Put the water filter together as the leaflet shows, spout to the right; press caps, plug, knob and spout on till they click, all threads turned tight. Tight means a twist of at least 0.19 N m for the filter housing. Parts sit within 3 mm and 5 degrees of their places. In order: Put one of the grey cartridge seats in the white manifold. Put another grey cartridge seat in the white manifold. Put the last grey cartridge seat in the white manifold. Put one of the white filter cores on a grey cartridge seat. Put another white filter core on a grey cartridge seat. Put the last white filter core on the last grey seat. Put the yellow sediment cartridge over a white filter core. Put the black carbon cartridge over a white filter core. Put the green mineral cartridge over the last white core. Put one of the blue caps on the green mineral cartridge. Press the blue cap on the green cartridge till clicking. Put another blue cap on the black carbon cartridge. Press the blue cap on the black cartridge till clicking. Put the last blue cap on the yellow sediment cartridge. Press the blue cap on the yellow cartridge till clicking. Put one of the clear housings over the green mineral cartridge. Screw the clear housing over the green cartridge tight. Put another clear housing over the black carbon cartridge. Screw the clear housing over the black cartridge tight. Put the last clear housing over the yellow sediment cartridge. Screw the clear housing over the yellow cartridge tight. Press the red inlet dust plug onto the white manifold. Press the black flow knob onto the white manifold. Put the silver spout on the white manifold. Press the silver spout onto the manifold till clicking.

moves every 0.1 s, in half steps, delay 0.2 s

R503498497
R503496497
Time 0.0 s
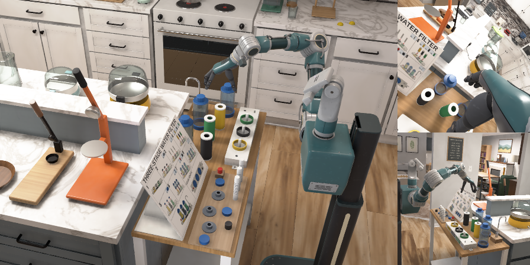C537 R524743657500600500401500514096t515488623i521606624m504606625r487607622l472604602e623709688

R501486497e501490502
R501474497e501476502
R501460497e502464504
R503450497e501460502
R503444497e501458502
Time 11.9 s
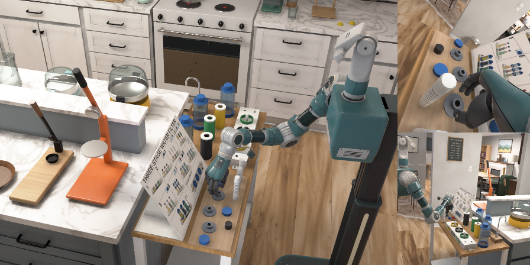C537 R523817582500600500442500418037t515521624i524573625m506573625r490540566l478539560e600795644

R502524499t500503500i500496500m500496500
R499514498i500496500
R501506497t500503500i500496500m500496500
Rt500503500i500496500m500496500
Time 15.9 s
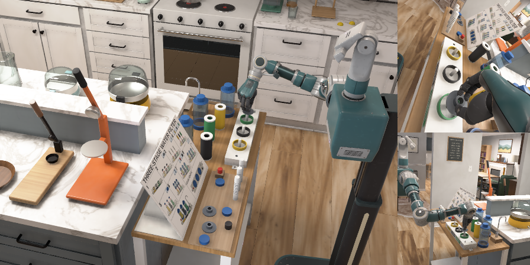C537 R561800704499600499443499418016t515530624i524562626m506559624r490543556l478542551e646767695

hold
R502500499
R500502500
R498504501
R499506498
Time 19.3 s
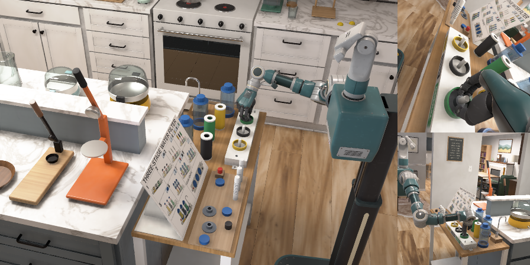C537 R561813705500600500443500418018t515528624i524563626m506560625r490543556l478542551e645771692

R502472499t500498500i500503500m500503500
R502454499t500492500i500509500m500510500r500499504l501498502
R500448496t500494500l500499503
R496444482m501508501r500497504l501498505
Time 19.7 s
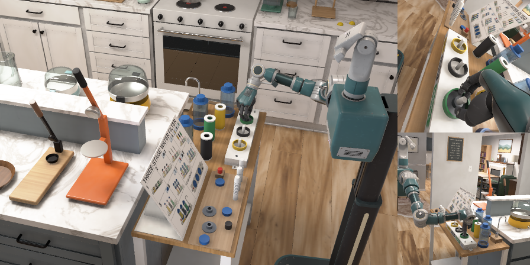C537 R561809705500600500443500418026t515525624i524567625m506565625r490542557l478542552e646770693

R491448465r500499505l500499504
R479466433r500499505
R469486404r500500504l500500502
R466500386
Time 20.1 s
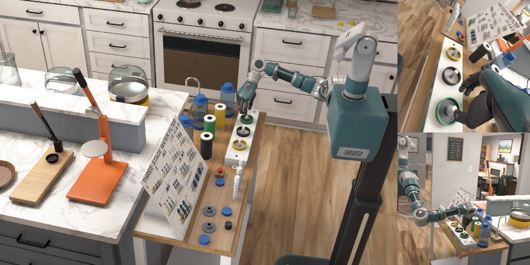C537 R559799698500600500443500418037t514521624i524572625m506573625r490540563l478540557e645768694

R465502384r500500502l501500502
R466500386r500500501
R466500386
R466500386
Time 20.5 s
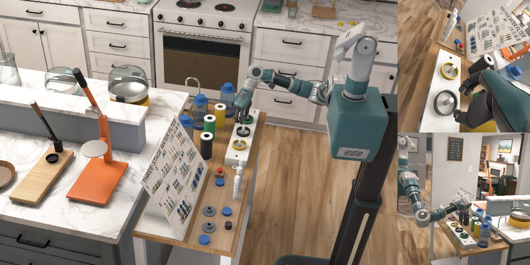C537 R552800678500600500443500418037t514521624i524572625m507573625r490540566l478540559e642772692

R465502384e452534471
R465500384e447536464
R465500384e444534461
R466502386e442530458
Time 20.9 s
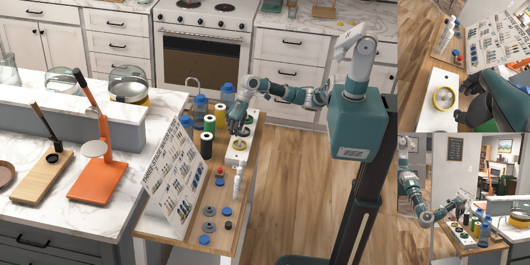C537 R545800656500600500443500418037t514521624i524572625m507573625r490540566l479540559e634777688

R466504386e440532452
R466506386
R466508386
R466510386
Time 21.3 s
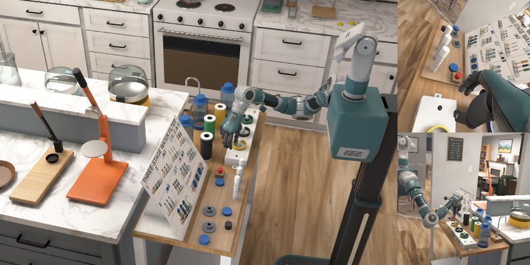C537 R538801634500600500442500418037t514521624i524572625m507573625r490540566l479540559e621784679

R466512386
R466514386
R466514388e449518424
R466514388
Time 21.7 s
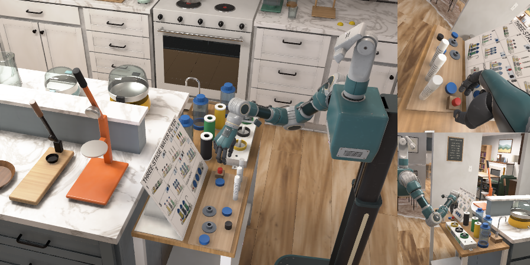C537 R530804611500600500442501418037t514521624i524572625m507573625r490540566l479540559e609789667

R466514386
R466516386
R466514388499498503500e450492435
R466512388e440474457
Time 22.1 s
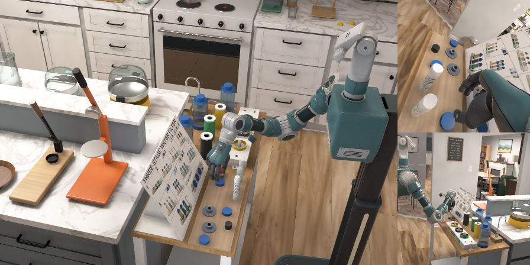C537 R523807589500600500442501418037t514521624i524572625m507573625r490540566l479540559e598792651

R465514391e439468461
R470524406e456478454
R479534426
R491536458
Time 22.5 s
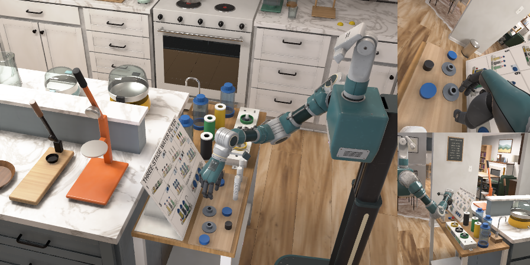C537 R515810567500600500443500418037t514521624i524572625m507573625r490540566l479540559e587788640

R498530486
R502518499
R503508501
hold
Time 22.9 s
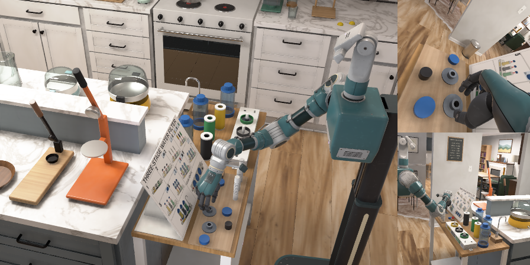C537 R513816560500600500443500418037t514521624i524572625m507573625r490540566l479540559e584787633

hold
hold
R501512497t501504500i499495500m500495500
R501524497
R501528497t500504500i500495500m500494500
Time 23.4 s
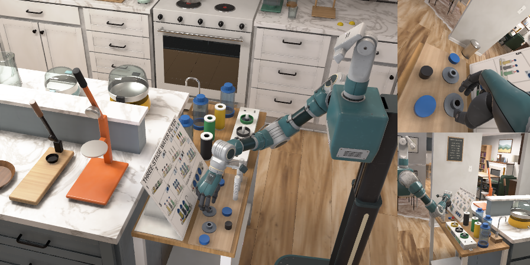C537 R513817560499600500443500418037t514521624i524572625m507573625r490540566l479540559e585788634

R501518497t500503500i500495500m500494500
R502510499t500503500i500495500m500494500
Rt500503500i500495500m500494500
Rt500504500i500495500m500494500
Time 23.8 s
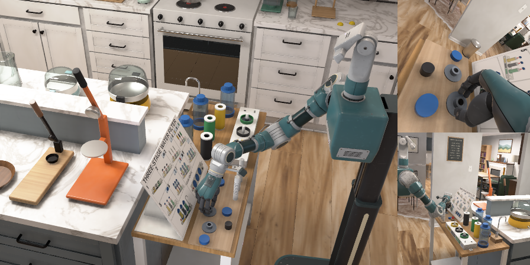C537 R513822560499600500443500418026t515525624i524566625m507566626r490540566l479540559e586788633

Rt500504500i500495500m500494500
Rt499500500i500498500m500498499
Rt500507499i499497499m499497498r500500499
Rt501514496i499495497m499494496r500500497l500500498
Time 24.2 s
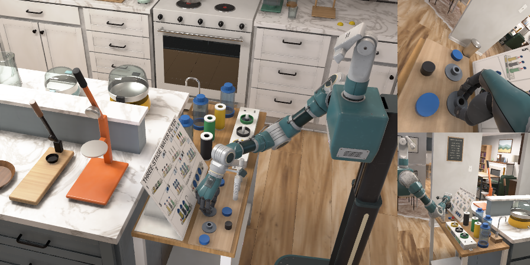C537 R513822560499600500443499418019t515527625i524561626m507560626r490540566l479540559e586789633

R502494499t502519494i499493497m499492496
R502482499r500500497l501500497
R507468512i498491497m500491497r500500497
R516460537t501514497i498492498m500493498l501501498
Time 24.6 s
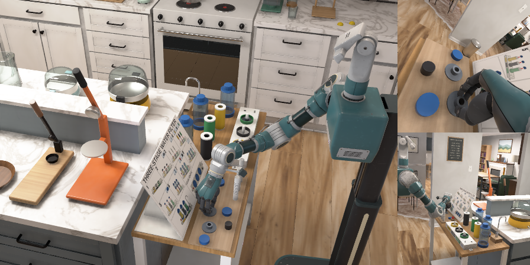C537 R513822560499600500443500418017t515529624i524561625m506559625r490540564l479540557e586789633

R524460566t500511498i499493498m500494498r500500497l500500498
R532466589t500512497i499492498m500493497l500500498
R538470601t501515496r500501497l500500498
R538472603t501517495i498491497m500492496r500501497l500501498
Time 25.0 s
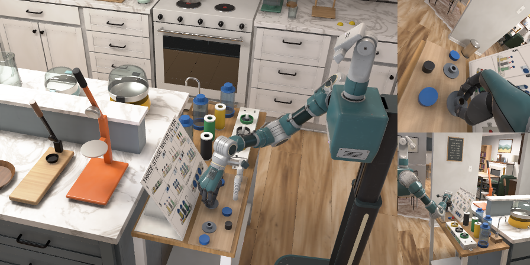C537 R515815567499600500443499418017t515528624i524561625m506559626r490540561l479540555e587788640

R538472603l500501498
R538474601r500501498
R538474601l500501499
R538474601
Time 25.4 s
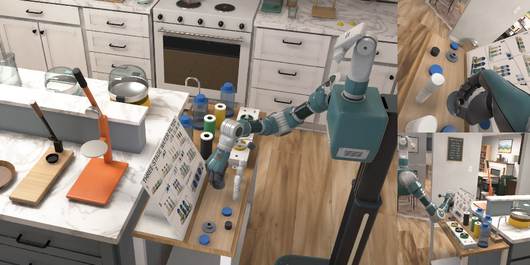C537 R523809587499600500443499418016t515528624i523560625m506559625r490541557l478541552e596788656

R538476603t501518495r500502499
R538476603
R538480603
R537482604e564466562
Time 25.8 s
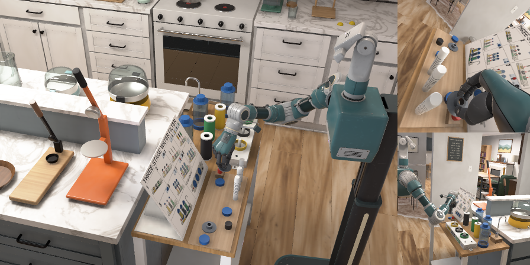C537 R530804608499600500443499418016t515528624i523560625m506559625r490542556l478542551e606784672

R538484603e566464556
R538486603
R538488603
R537488604
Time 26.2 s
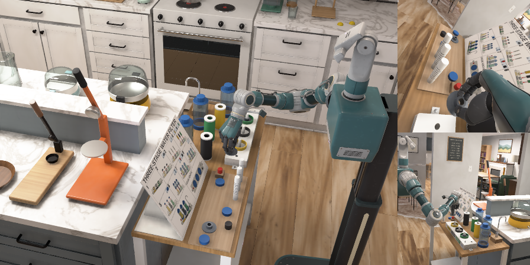C537 R538800630499600499443499418016t515528624i523560625m506559625r490543556l478542551e619777685

R537490604
R537490606
R539490605
R539488605502502499500e556454524
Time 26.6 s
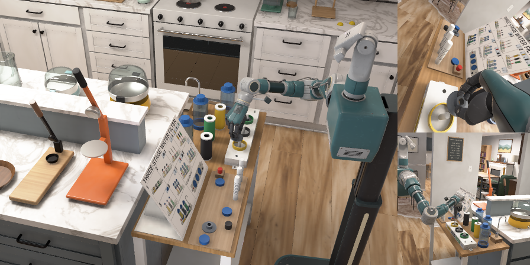C537 R545797651499600499443499418016t515528624i523560625m506559625r490543556l478542551e633767695

R534496594
R529510577
R520522550
R511528521
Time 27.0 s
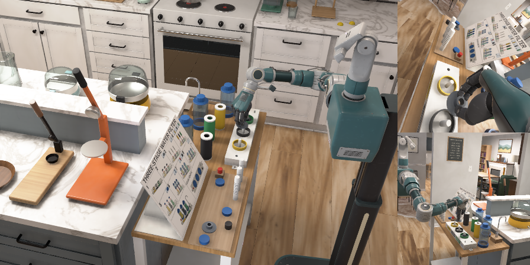C537 R552796672499600500443499418016t515528624i523560625m506559625r490543556l478542551e645758700

R505524502
hold
hold
hold
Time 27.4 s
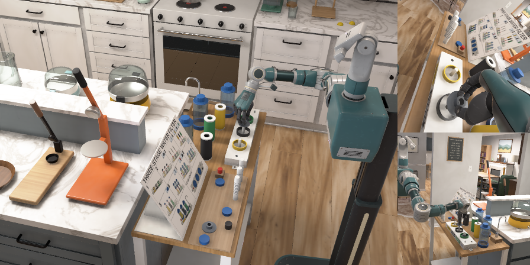C537 R555801679499600500443499418016t515528624i523560625m506559625r490543556l478542551e648758700

hold
R501502497
R502506499t500518494m500493497
R502508499
R501508497
R501506497
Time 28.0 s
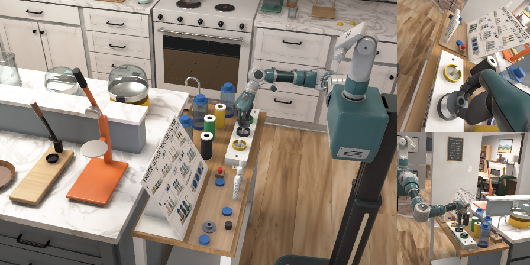C537 R555802679499600500443500418016t515528624i523560625m506559625r490543556l478542551e648758699

R501506497
R501506497
R501508497
R501508497t503517495m499492497
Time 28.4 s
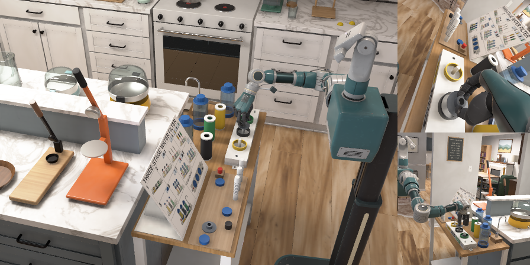C537 R555803679499600500443500418016t514529624i523560625m507560625r490543556l478542551e648759699

R503508497
R503510497
R501510497
R502510499
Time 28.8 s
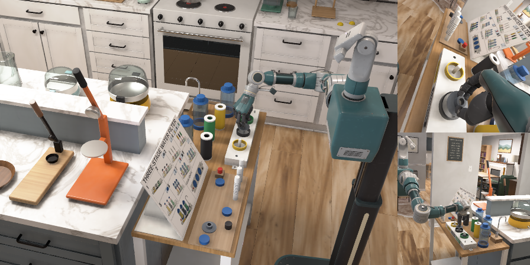C537 R555805679499600500443500418016t515529624i523560625m506560626r490543556l478542551e648760699

R502510499t501515496i499492498m500494498
R503510497t501512497i499493498m500495498
R503510497
R501510497
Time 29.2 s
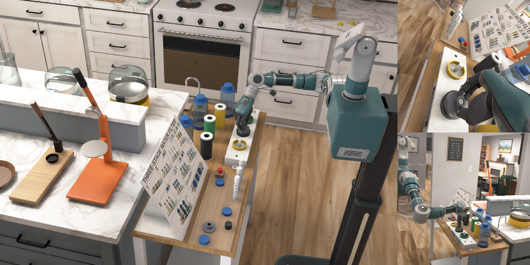C537 R555807679499600500443500418016t515529624i524561626m506560626r490543556l478542551e648761698

R501510497
R501510497
R503510497
R503510497
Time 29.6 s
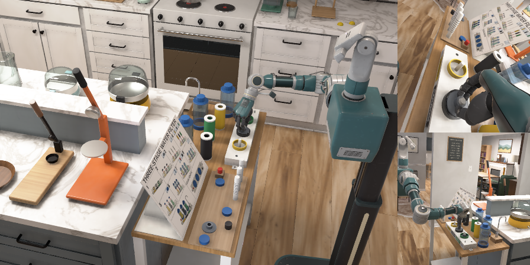C537 R555810679499600500443500418017t515528624i524561626m506560626r490543556l478542551e648762698

R501510497
R502510499
R502508499
R501506497
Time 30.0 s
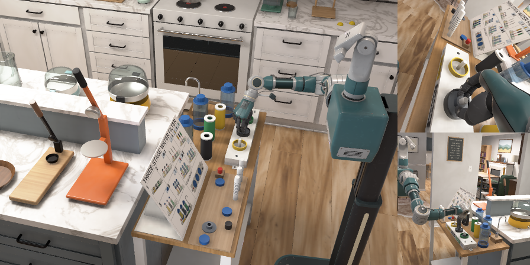C537 R555812679499600500443500418017t515528624i524560626m506560626r490543556l478542551e648763697

R501502497
hold
hold
Rt501506499i499497499m500497499
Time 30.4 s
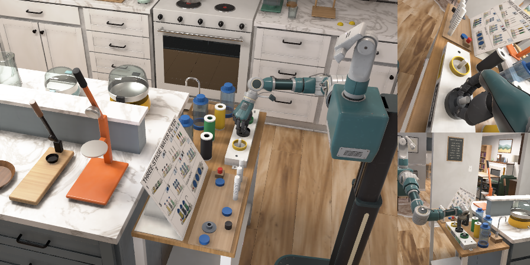C537 R555814679499600500443500418017t515528624i524560626m506560626r490543556l478542551e647764697

Rt500499500i500499500m500499500
Ri500501500m500501500
R503496497t500499500i500502500m500502500
R503486497t500499500i500503500m500503500
